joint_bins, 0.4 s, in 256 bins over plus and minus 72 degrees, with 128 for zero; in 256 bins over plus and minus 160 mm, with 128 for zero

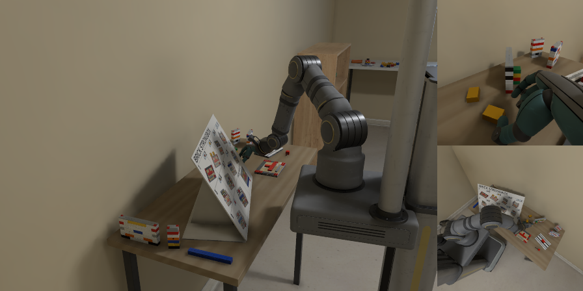R joints 55 52 5 110 -30 -37 65, 451 -332 35, 66 23 -72, 33 -94 0, 22, tips 13 15 90, 13 64 92, 5 37 62. Torso joints 571. Base. Camera 90 1025 654, 29 -88 -37, -95 -30 -3

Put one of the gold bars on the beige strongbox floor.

123 135 128 121 134 128 125 72 128 128 128 128 128 128 128 128 128 128 128 128 128
